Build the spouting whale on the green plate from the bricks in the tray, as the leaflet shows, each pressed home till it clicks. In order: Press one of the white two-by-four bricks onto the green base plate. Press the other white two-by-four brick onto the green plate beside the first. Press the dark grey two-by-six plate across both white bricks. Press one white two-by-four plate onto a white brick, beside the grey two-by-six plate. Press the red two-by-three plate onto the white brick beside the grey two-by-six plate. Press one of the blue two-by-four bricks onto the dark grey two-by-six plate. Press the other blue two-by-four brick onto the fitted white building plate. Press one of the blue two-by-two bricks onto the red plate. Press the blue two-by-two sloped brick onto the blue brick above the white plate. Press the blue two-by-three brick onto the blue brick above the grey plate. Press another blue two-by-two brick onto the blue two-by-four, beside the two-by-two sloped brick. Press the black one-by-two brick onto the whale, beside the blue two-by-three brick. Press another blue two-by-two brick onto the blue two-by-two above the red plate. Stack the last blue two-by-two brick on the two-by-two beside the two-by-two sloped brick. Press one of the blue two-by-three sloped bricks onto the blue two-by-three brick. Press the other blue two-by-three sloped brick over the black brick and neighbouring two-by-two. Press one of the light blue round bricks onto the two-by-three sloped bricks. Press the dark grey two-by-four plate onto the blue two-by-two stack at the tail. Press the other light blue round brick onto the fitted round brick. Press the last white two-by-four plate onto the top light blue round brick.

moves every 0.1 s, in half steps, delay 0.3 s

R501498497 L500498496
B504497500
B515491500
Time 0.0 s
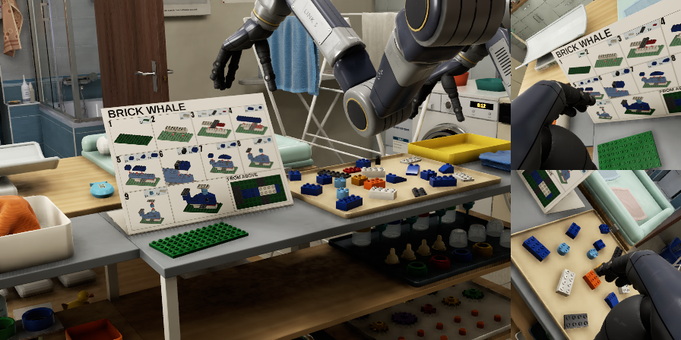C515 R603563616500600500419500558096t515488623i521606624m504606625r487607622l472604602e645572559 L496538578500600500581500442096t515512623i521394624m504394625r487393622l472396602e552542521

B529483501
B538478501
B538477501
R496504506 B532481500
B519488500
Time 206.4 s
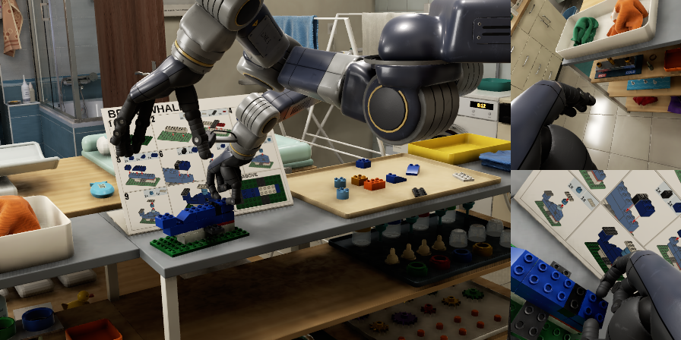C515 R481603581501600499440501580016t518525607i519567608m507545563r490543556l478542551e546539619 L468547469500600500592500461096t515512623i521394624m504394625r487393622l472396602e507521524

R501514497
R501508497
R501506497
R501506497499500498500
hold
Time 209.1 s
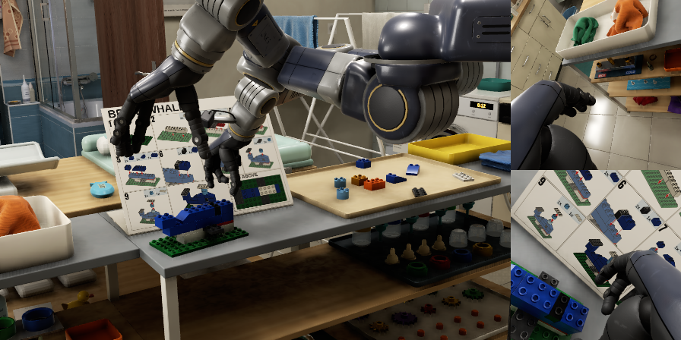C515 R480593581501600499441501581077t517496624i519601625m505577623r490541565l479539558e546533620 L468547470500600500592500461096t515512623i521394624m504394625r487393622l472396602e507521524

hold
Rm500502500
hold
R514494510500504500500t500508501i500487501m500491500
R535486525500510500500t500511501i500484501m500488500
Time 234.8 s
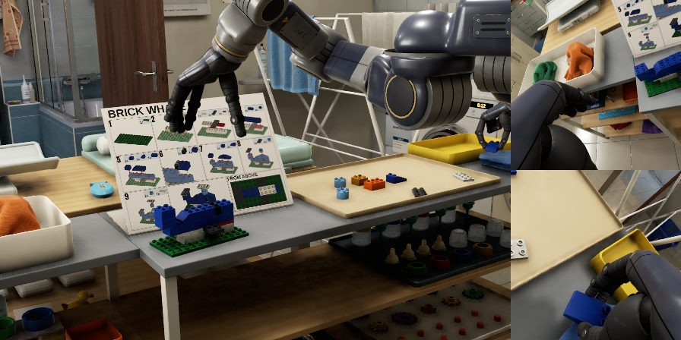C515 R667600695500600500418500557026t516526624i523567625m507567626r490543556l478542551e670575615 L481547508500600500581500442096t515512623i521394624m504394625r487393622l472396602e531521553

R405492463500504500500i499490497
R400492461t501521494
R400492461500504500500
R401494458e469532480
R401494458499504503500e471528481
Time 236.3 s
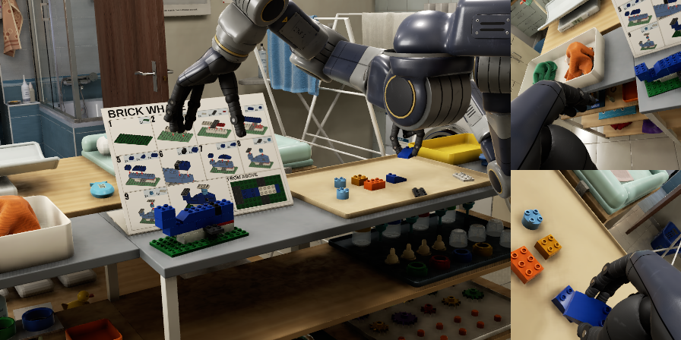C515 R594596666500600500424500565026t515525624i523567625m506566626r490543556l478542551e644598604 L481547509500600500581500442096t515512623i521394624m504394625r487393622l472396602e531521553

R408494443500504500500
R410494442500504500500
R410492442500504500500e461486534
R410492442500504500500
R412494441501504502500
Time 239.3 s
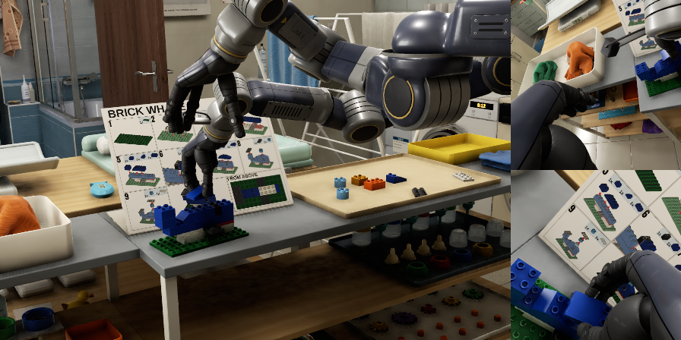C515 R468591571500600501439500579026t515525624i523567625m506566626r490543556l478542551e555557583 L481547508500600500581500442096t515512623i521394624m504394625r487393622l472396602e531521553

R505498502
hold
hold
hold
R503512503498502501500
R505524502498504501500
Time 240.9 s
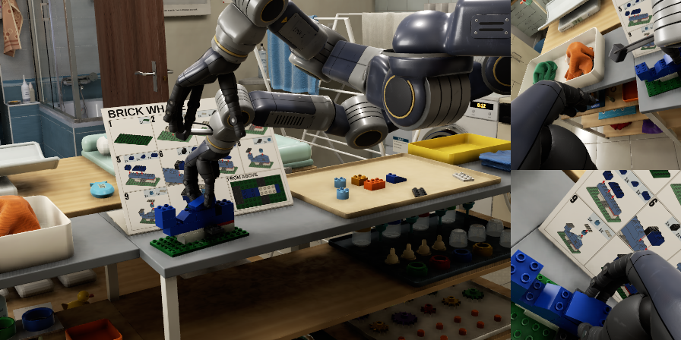C515 R469597572500600500440500580026t515525624i523567625m506567626r490543556l478542551e556560583 L481547508500600500581500442096t515512623i521394624m504394625r487393622l472396602e531521553

R504500499500498500500
R504506500
R503504501
Rt503523493i499489497
hold
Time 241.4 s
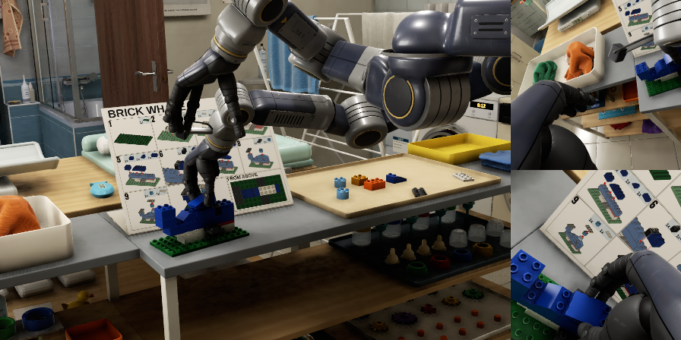C515 R469597572500600500439500579026t515525624i523567625m506567626r490543556l478542551e556561583 L481547508500600500581500442096t515512623i521394624m504394625r487393622l472396602e531521553

hold
R503500503t504532488i498484495m499484493
R502500506t504535486i498483494m499483492
R503502503t504536485i498482494m499482492
R503506501
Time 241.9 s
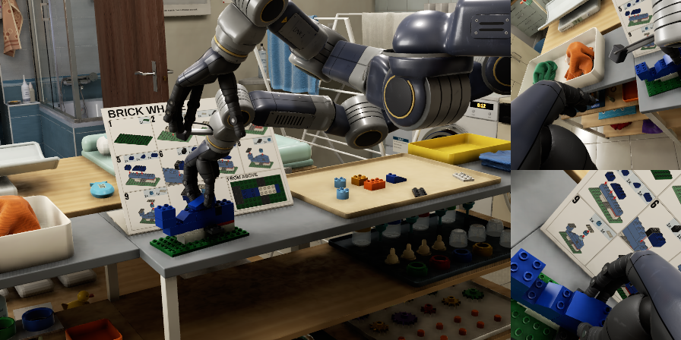C515 R469597572500600500439500579026t515525624i523566625m506566626r490543556l478542551e556561584 L481547508500600500581500442096t515512623i521394624m504394625r487393622l472396602e531521553

R504520499
R504534499
R504536500
R504528500
R503518501
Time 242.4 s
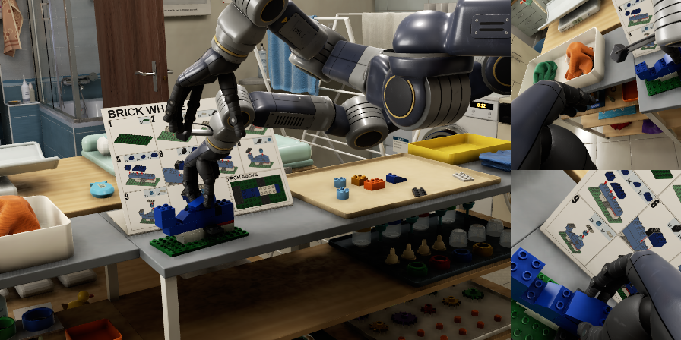C515 R469598572499600500439499579025t515526624i524566625m505566625r490543556l478542551e557561583 L481547508500600500581500442096t515512623i521394624m504394625r487393622l472396602e531521553

R504510500
R504508499
hold
hold
hold
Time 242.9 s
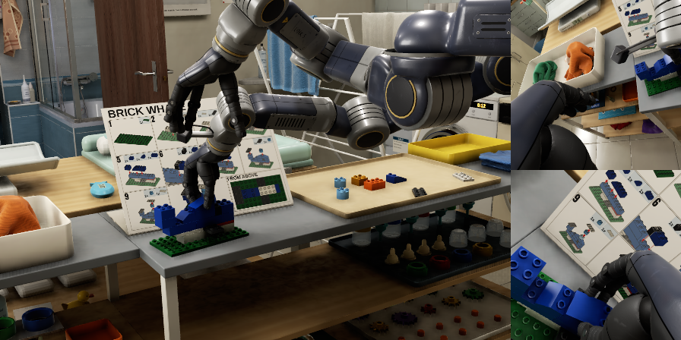C515 R469598572500600500439500579025t515526624i524566625m505566625r490543556l478542551e557561583 L481547508500600500581500442096t515512623i521394624m504394625r487393622l472396602e531521553

R504506499t503527491i498487496m500486495
R504504499t501510498i499495499m500495499
R504502499t500499500i500501500m500501500
R504500499t500498500i500502500m500502500
R504498499t500497500i500503500m500503500
R504490499t500496500i500504500m500504500e498492505
R503466501t500496500i500506500m500505500r500498503l501498502e495480508
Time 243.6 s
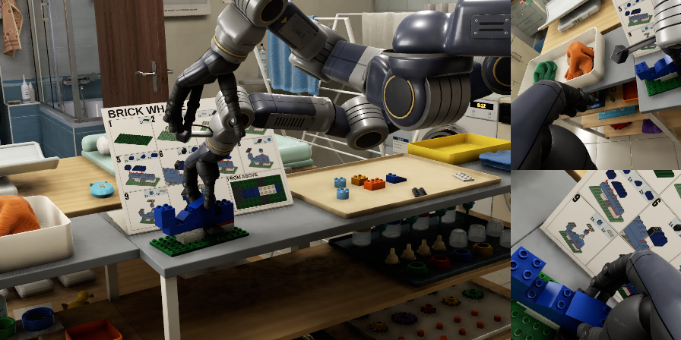C515 R469598572500600500439500579030t515523624i523568625m506568626r490543556l478542551e557561583 L481547508500600500581500442096t515512623i521394624m504394625r487393622l472396602e531521553

R505446509499498503500i500504500r500499503l500499503
R517446528499492503500t500499500i500501500r500498506l501498506
R528460552500484500500m501500500l500499504
R539474569500474500500t500501500
R545486575500466500500r500500502l500500502
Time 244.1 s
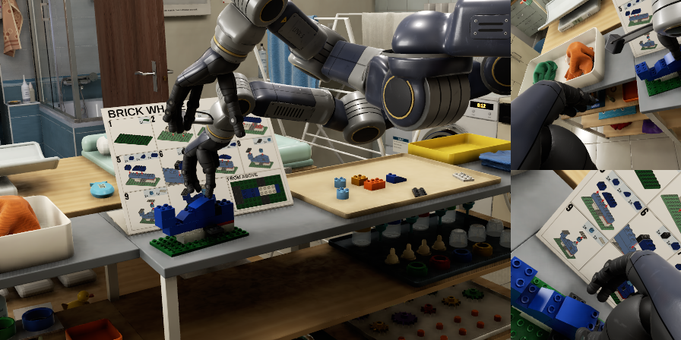C515 R470589575499600499437500577039t515519624i523574625m506573626r490542560l478540554e556559588 L481547508500600500581500442096t515512623i521394624m504394625r487393622l472396602e531521553

R551498575500464500500r500500502
R555506571500462500500r500500502e564538574
R559512567500462500500r500500502l500500502
R562516564500462500500
R565520559499464498500l501500501
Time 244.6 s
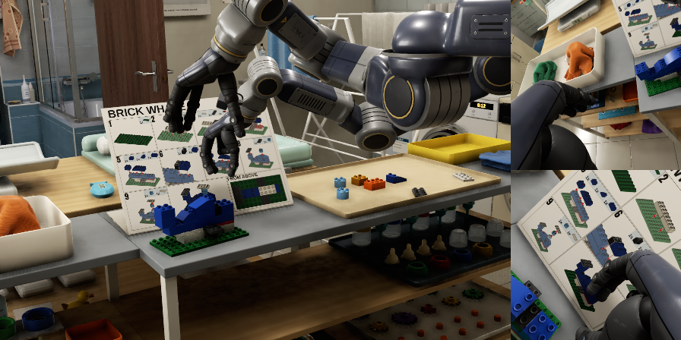C515 R484587596499600500415499552038t515520624i523573625m507573626r490541564l478540558e570569609 L481547508500600500581500442096t515512623i521394624m504394625r487393622l472396602e531521553

R568520556499464498500r500499501
R572518550500462500500
R576518544500462500500e577532524
R579518539500462500500e577528518
R582520536500462500500e574528509
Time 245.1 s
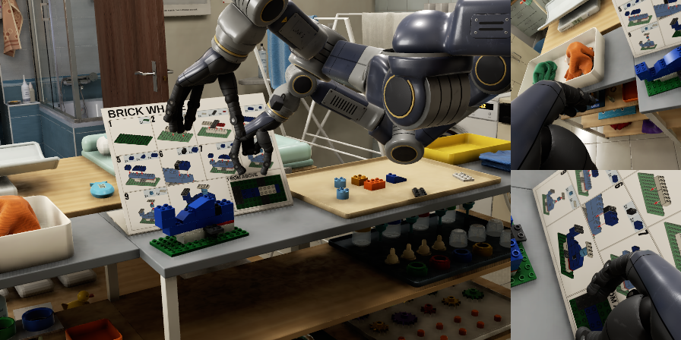C515 R502592611499600499402499519038t515520624i523573625m507573626r490540566l479540559e592580619 L481547508500600500581500442096t515512623i521394624m504394625r487393622l472396602e531521553

R584520530499462498500
R584520524499462498500
R586518519500462500500
R587518515500462500500
R583518510502462499500
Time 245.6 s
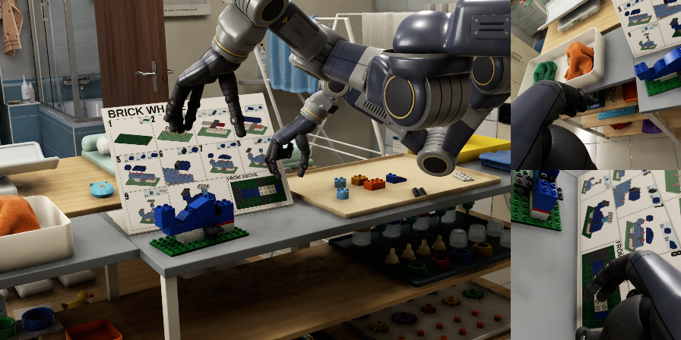C515 R522597619500600499401499487038t515520624i523573625m507573626r490540566l479540559e612588621 L481547509500600500581500442096t515512623i521394624m504394625r487393622l472396602e531521553

R577518505501464497500
R563518502499470498500
R549516499499478498500
R527510498
hold
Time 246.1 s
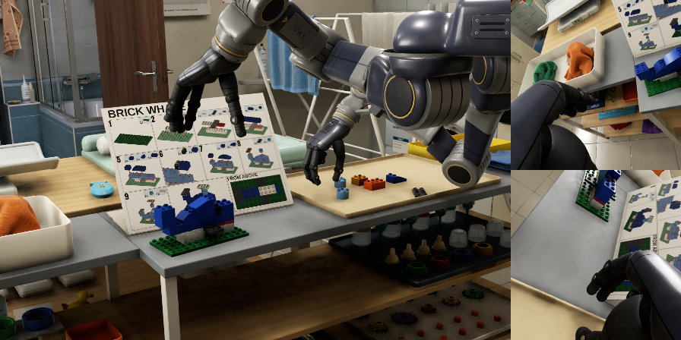C515 R543602622499600499410499456038t515520624i523573625m507573626r490540566l479540559e625594616 L481547509500600500581500442096t515512623i521394624m504394625r487393622l472396602e531521553

R502500499
R502500499500498500500
hold
R501498497
B500500501
B500500511
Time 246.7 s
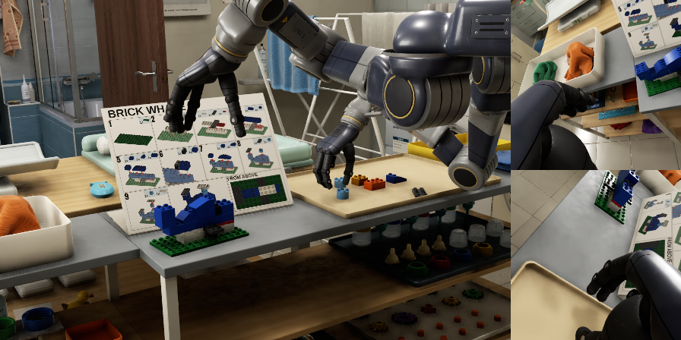C515 R547604622500600499413499451038t515520624i523573625m507573626r490540566l479540559e627595615 L481547509500600500581500442096t515512623i521394624m504394625r487393622l472396602e531521553

B500500528
B500500545
B500501554
B501501555
B501500547
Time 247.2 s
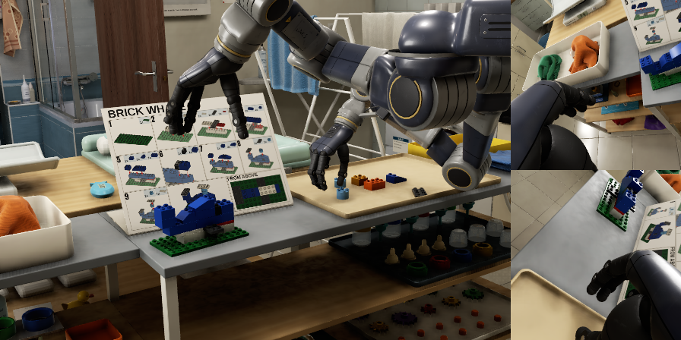C515 R539604617500600499417499445038t515520624i523573625m507573626r490540566l479540559e619595616 L482547499500600500586500448096t515512623i521394624m504394625r487393622l472396602e528521547

B500500532
B500500513
hold
hold
hold
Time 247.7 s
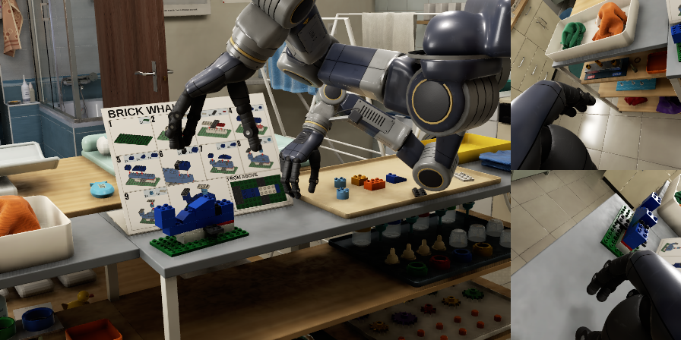C515 R525604605500600499426500433038t515520624i523573625m507573626r490540566l479540559e605595616 L486547480500600500592500461096t515512623i521394624m504394625r487393622l472396602e525521535

hold
hold
hold
hold
R518496515500492500500
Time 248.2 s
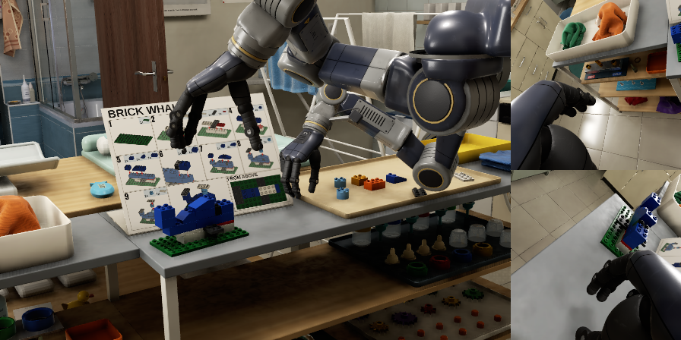C515 R525604605500600499425499433038t515520624i523573625m507573626r490540566l479540559e605595616 L486547481500600500592500461096t515512623i521394624m504394625r487393622l472396602e525521535

R533492530500484500500
R544490543500474500500
R552492549500466500500e522476535
R559494555500462500500e535464549
R562496558500462500500e541454553
R560496559500464500500e543450552
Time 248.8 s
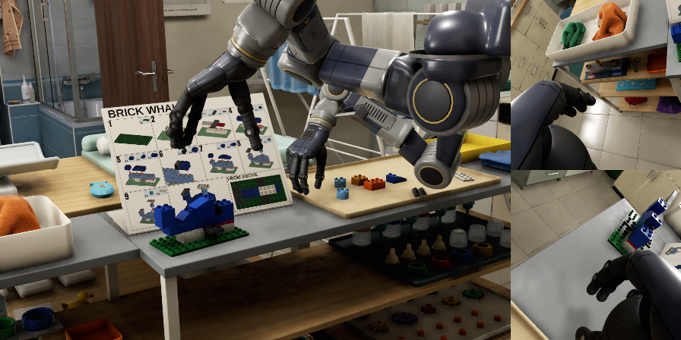C515 R533602612500600499436499423038t515520624i523573625m507573626r490540566l479540559e609592620 L486547481500600500592500461096t515512623i521394624m504394625r487393622l472396602e525521535

R560496559500464500500e542444548
R562496558502462499500e539440547
R560496559502462499500e538436544
R560498559500462500500e534434539
R560496557500464500500e530432534
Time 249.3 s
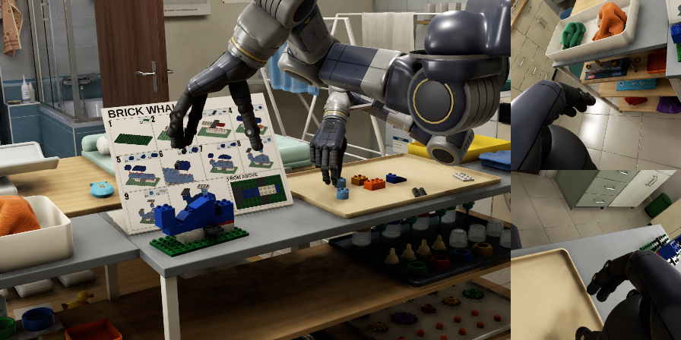C515 R549601629500600499467499406038t515520624i523573625m507573626r490540566l479540559e621578633 L486547481500600500592500461096t515512623i521394624m504394625r487393622l472396602e525521535

R562496556500464500500e526432531
R562496556502462499500e521430528
R560496559503462501500e517430523
R560496559500462500500e514424520
R560498557500462500500e507422519
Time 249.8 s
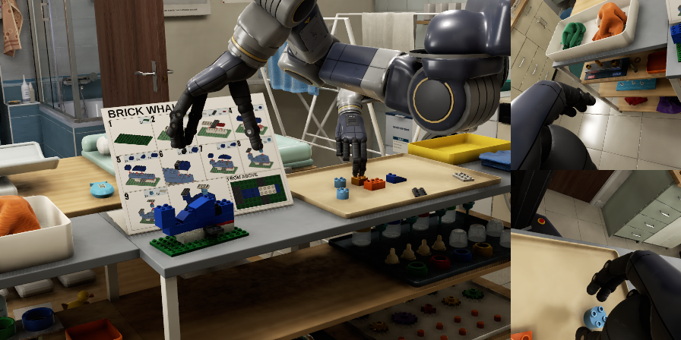C515 R566601645500600499501499400038t515520624i523573625m507573626r490540566l479540559e630560642 L486547481500600500592500461096t515512623i521394624m504394625r487393622l472396602e525521535

R560498557503462501500e505430513
R556500554503462501500e501442508
R552504547500464500500e496454506
R542510538500470500500e491466505
R530514529500478500500e491474504
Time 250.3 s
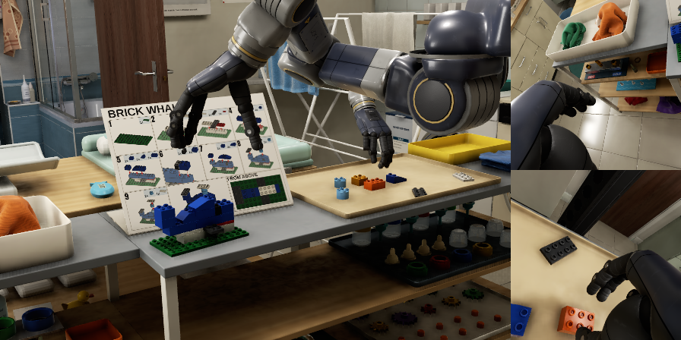C515 R582601661500600500536500407038t515520624i523573625m507573626r490540566l479540559e633541646 L486547481500600500592500461096t515512623i521394624m504394625r487393622l472396602e525521535

R516508515e491482504
Re494498502
hold
hold
hold
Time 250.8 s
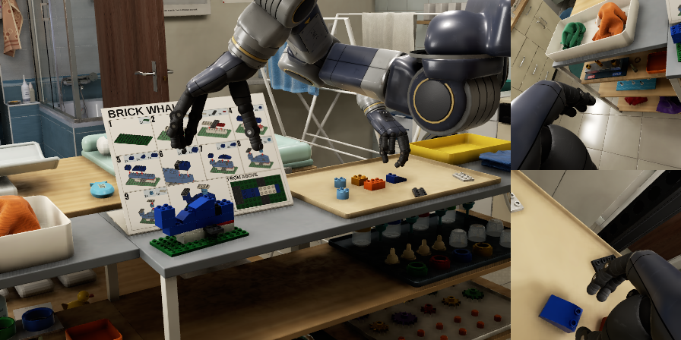C515 R591603670500600499554500416038t515520624i523573625m507573626r490540566l479540559e631535647 L486547481500600500592500461096t515512623i521394624m504394625r487393622l472396602e525521535

hold
R500500496
R500500494
hold
hold
hold
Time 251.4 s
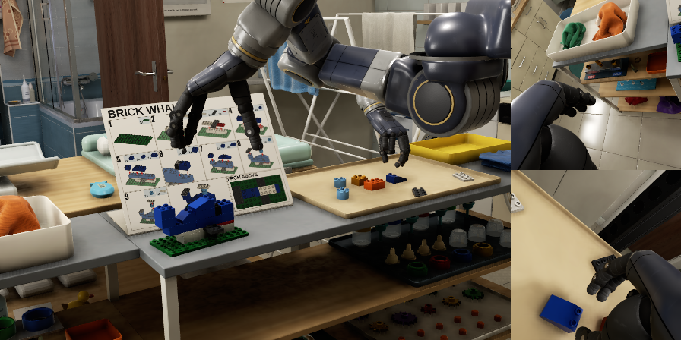C515 R590603669500600500554500416038t515520624i523573625m507573626r490540566l479540559e631535647 L486547481500600500592500461096t515512623i521394624m504394625r487393622l472396602e525521535

R512518508e491490504
R523538517502500499500e492494501
R518544513e494514500
R508540504e490518502
R501528497e492516501
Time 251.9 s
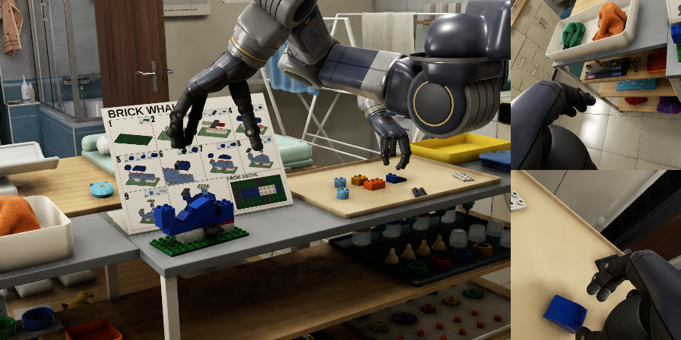C515 R593609672500600500554500416038t515520624i523573625m507573626r490540566l479540559e631534647 L486547481500600500592500461096t515512623i521394624m504394625r487393622l472396602e525521535

R499512498
R501504497
hold
hold
hold
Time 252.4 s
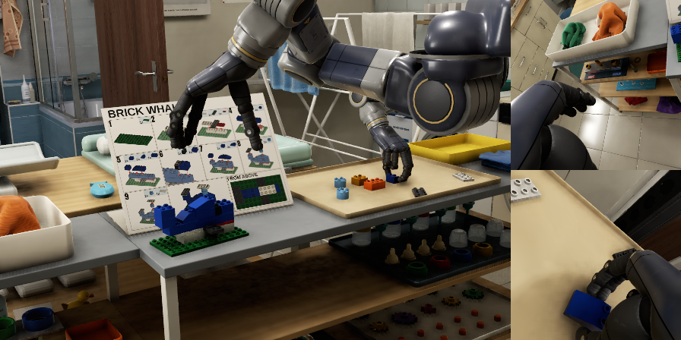C515 R593614672500600500554500416038t515520624i523573625m507573626r490540566l479540559e630538647 L486547481500600500592500461096t515512623i521394624m504394625r487393622l472396602e525521535

R501498497500498500500t500504500i500496500m500495500
Ri500495500m500494500
R500496496t500504500
R500488496t500504500i500495500m500495499
R501464497500502500500t499500500i500499500m500498499
R498444494t501513497i499494498m499493497r500501498l500500499
R477444472t502526491i499489496m499488495r500500497l500500497
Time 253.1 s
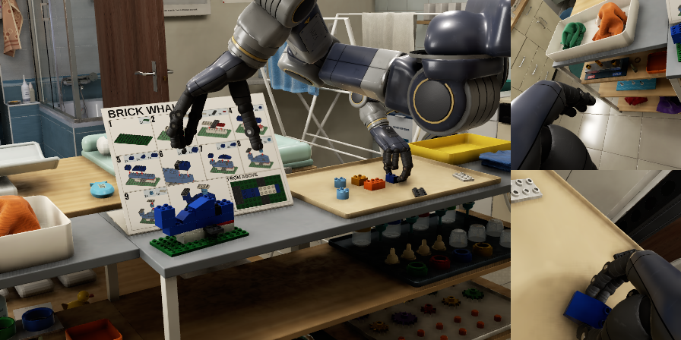C515 R593614672500600500555500416029t515523624i523568625m507568626r490540566l479540559e630537647 L486547481500600500592500461096t515512623i521394624m504394625r487393622l472396602e525521535

R452454447t504535487i498485495m499484494e493478503
R435466430500498500500r500500497e478468504 Le503498501
R429476424i498483495m499483493r500500497l501501498e466468506
R430482422500498500500l501501498e460480507
R430484422t503531488i499484495r500500497l500501498e462494506
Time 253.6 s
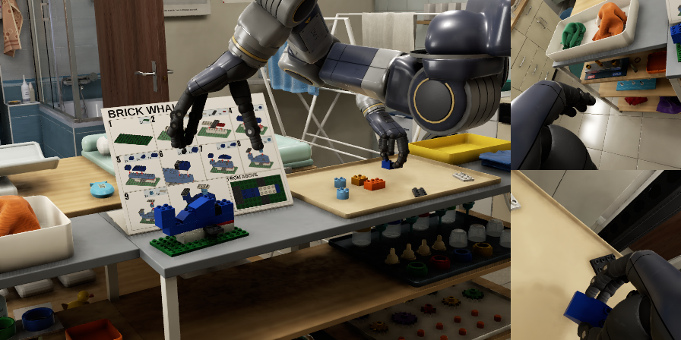C515 R586602665500600500554500416026t515526624i523567625m506566625r490540563l479540557e629530648 L486547481500600500592500461096t515512623i521394624m504394625r487393622l472396602e525520535

R430484422498498501500t503530489i499485495m500485494l500500498e457504505
R428482422t502528490i499486496m500486494r500501497l500500498e448502504
R427484420500498500500t502526491i498487496m500487495l500500498e443498502
R427482420t502525492i498488497r500501498l500501498e436502500
R428482422501498502500t502524492m500488495e433502497
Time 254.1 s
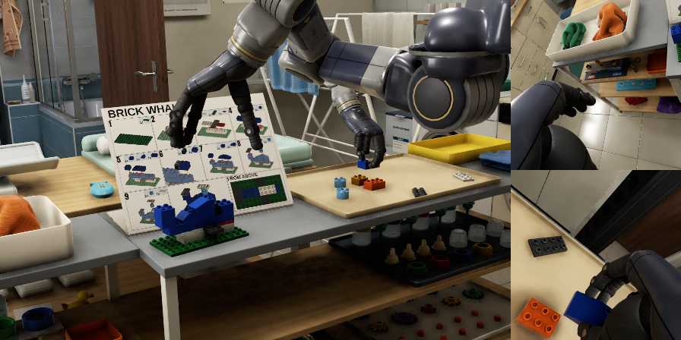C515 R567597644501600500556500417025t515526624i524567625m506566625r490540559l479541554e618528649 L486547481500600500592500461096t515512623i521394624m504394625r487393622l472396602e525520535

R430482422r499501499l500501499e431500494
R430482422498498501500t502523493i499489497e426502489
R430484422498498501500m499488496r499501499e422502485
R428484422t502522494r500501499e419502479
R428482422e417504473
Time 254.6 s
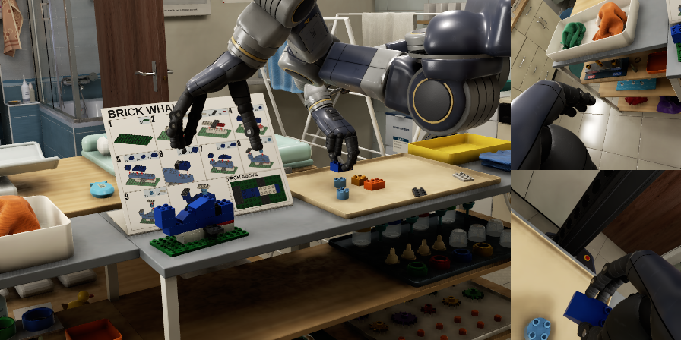C515 R546593623500600501557501418026t515526624i524567625m507566625r490541557l478542552e599527648 L486547481500600500592500461096t515512623i521394624m504394625r487393622l472396602e525520535

R430482422500498500500e415500466
R430484422e419496460
R430484422501498502500e419498454
R430482422t502521494i498490497m499489496r500501500e421502448
R431482423499498503500e423502441
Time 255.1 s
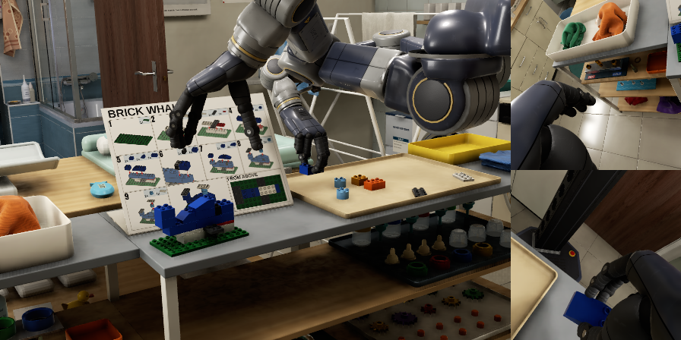C515 R526589602501600501558500419026t515525624i524567625m507566625r490542556l478542551e577527640 L486547481500600500592500461096t515512623i521394624m504394625r487393622l472396602e525521535

R431486423e424506434
R431488425500498500500t502522493i499489497e427504425
R437494428e431502419
R448506441501498502500t502524492m500488495
R460514455i499488496
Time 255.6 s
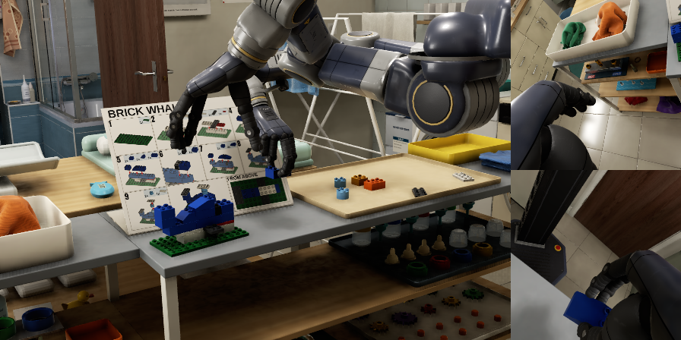C515 R506584582500600500560500420026t515525624i523567625m506566625r490543556l478542551e556527623 L486547481500600500592500461096t515512623i521394624m504394625r487393622l472396602e525520535

R481510477
R497502493
hold
Rt502526492m499487495
Rt502526491
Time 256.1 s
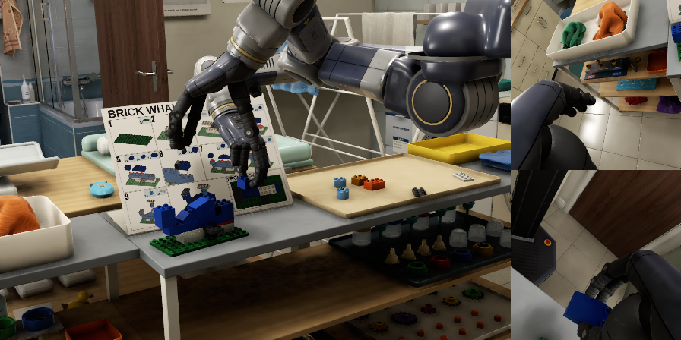C515 R495586570501600501560500420026t515525624i524567625m507566625r490543556l478542551e547529611 L486547480500600500592500461096t515512623i521394624m504394625r487393622l472396602e525521535

hold
R503500501
R503498503
hold
Rt502525492
hold
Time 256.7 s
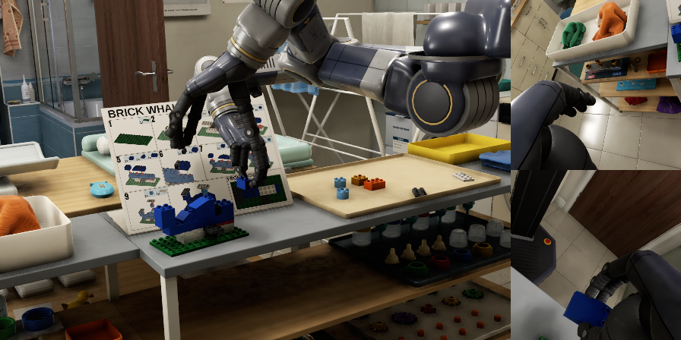C515 R495586570500600501560500420026t515526624i524567625m507566625r490543556l478542551e548529612 L486547480500600500592500461096t515512623i521394624m504394625r487393622l472396602e525521535

hold
B503500500
B513499499
Rt502524492m499488495 B526498499
B535498499
B537498499
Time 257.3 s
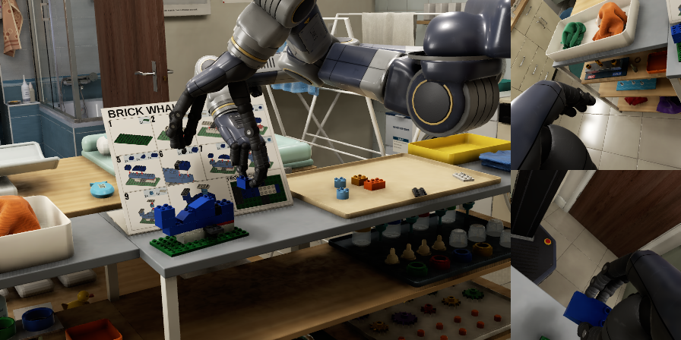C515 R495586570500600501560501420026t515526624i524567625m507566625r490543556l478542551e546529613 L486547481500600500592500461096t515512623i521394624m504394625r487393622l472396602e523521536

B532498499
B521499499
R515492494
hold
hold
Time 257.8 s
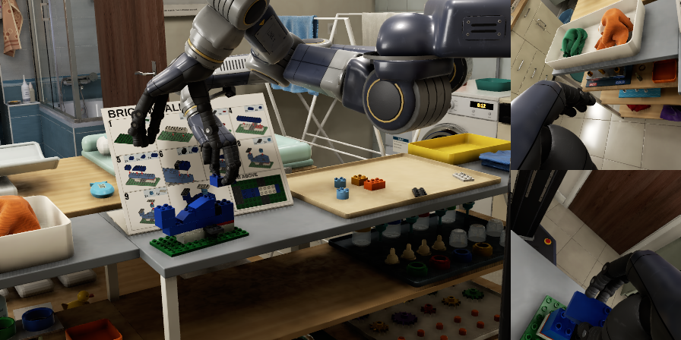C515 R477587580501600500560500420026t515526624i524567625m506566625r490543556l478542551e531529621 L467548490501600499592499460096t515512623i521394624m504394625r487393622l472396602e508521544

hold
hold
hold
hold
hold
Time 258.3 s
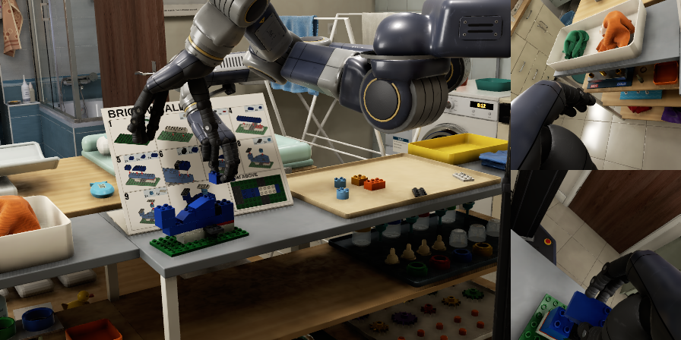C515 R479586579500600501560501420026t515526624i524567625m506566625r490543556l478542551e531530620 L470547489500600500592500461096t515512623i521394624m504394625r487393622l472396602e508521544

hold
hold
R500518500
R500534500
R502524499
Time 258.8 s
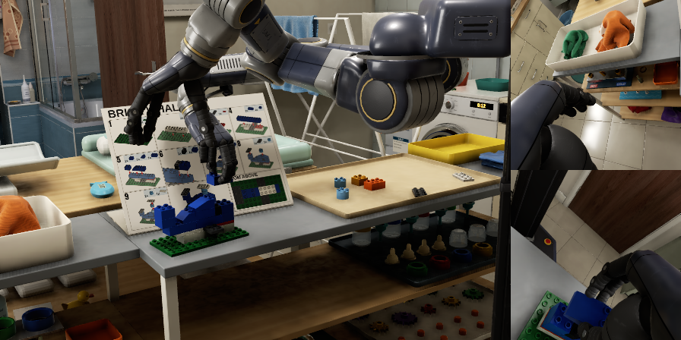C515 R479586579500600501560501420026t515526624i524567625m506566625r490543556l478542551e531529621 L469547489500600500592500460096t515512623i521394624m504394625r487393622l472396602e508521544

R502506499498500501500
hold
hold
R504498500500496500500
R507500502500494500500
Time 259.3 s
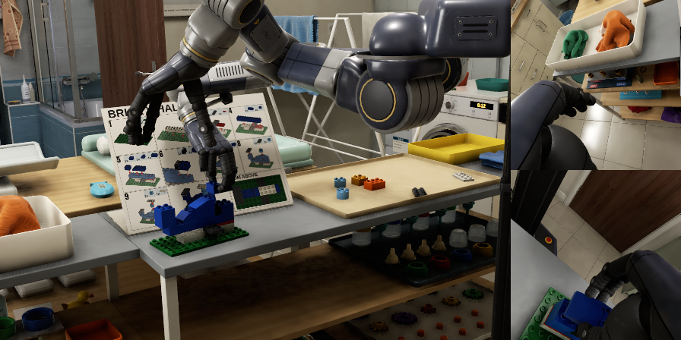C515 R478591579500600500560500420026t515526624i524567625m506566625r490543556l478542551e531532620 L469547489500600500592500460096t515512623i521394624m504394625r487393622l472396602e508521544

R506514500
R504526499
R501524497
R499516498
R501512497
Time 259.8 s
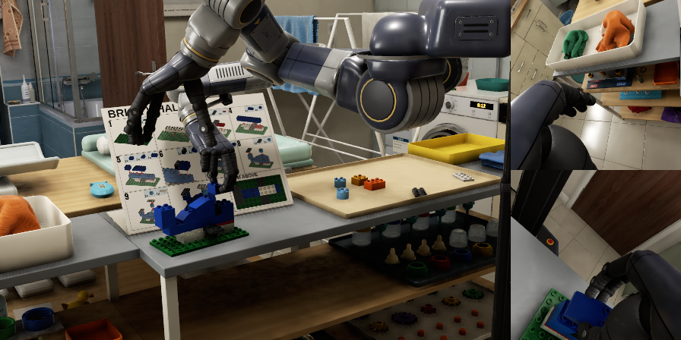C515 R479593579500600500562500422026t515526624i524567625m506566625r490543556l478542551e531534620 L469547489500600500592500460096t515512623i521394624m504394625r487393622l472396602e508521544

R501508497
hold
hold
Rt503529490i498486496m499486495
R503500497t504533487i498484495m499484493
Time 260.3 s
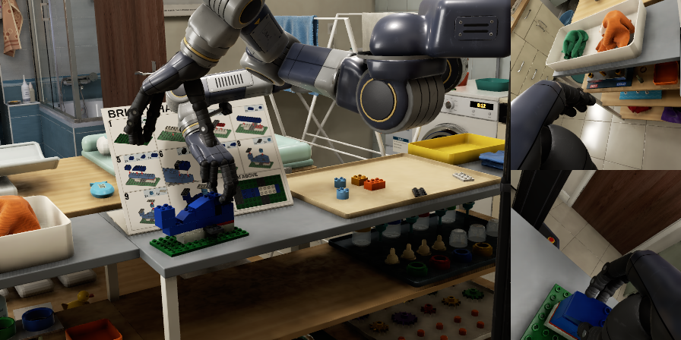C515 R478597579500600500562500422026t515525624i524567625m506566625r490543556l478542551e530536619 L469547489500600500592500460096t515512623i521394624m504394625r487393622l472396602e508521544

R503502497
R502506499t504533487
R503520501e495508493
R503534501e495512491
R503532501502500499500
R503526501
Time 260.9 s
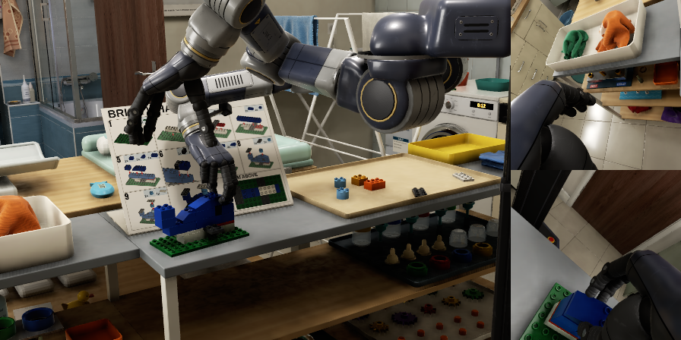C515 R479598578500600500562500422025t515526624i524567625m506566625r490543556l478542551e530536619 L469547489500600500592500460096t515512623i521394624m504394625r487393622l472396602e508521544

R503516501
R503508501
R503506501
hold
hold
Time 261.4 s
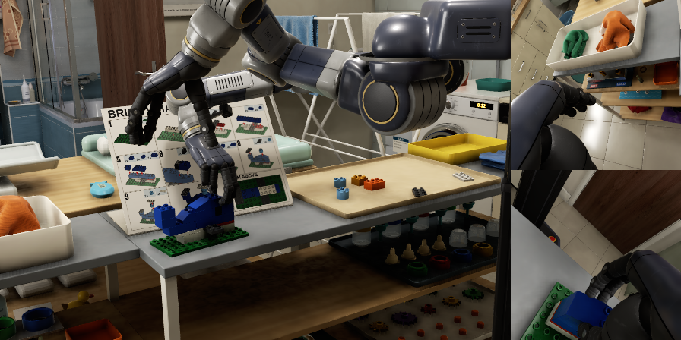C515 R479598578500600500562500422025t515526624i523566625m506566625r490543556l478542551e530536618 L469547489500600500592500460096t515512623i521394624m504394625r487393622l472396602e508521544

R503504501t501517495i499492498m500491497
Rt500501500i500500501m500499500
R503500501t500499500i500502500m500501500
R503498501t500498500i500503500m500503500
R503496501t500497500i500503500m500504500
R503490501t500496500i500504500m500505500r500499502l500499501
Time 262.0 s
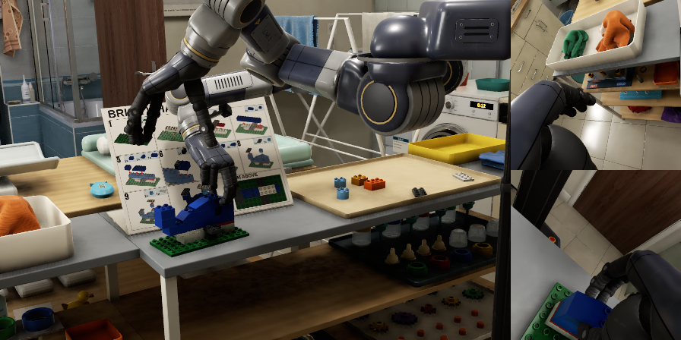C515 R479598578500600500562500422029t515523624i524568625m506567625r490543556l478542551e530536618 L469547489500600500592500461096t515512623i521394624m504394625r487393622l472396602e508521544

R504468499t500497500m500504500r500500504l501498505
R503450497r500499504l500499503
R504462499l501498504
R504486499r500497504l501498503
Rr500498504
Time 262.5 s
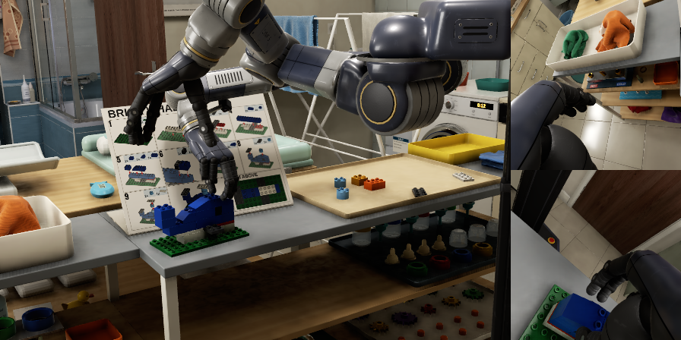C515 R478592578500600500562500422038t515520624i524573625m506573625r490542560l478540555e530533619 L469547489500600500592500460096t515512623i521394624m504394625r487393622l472396602e508521544

Rr500499505l500500502
Rr500500502
Rr500500502l500500501
Rl500500501e499522496 Le500500500
Re499538496
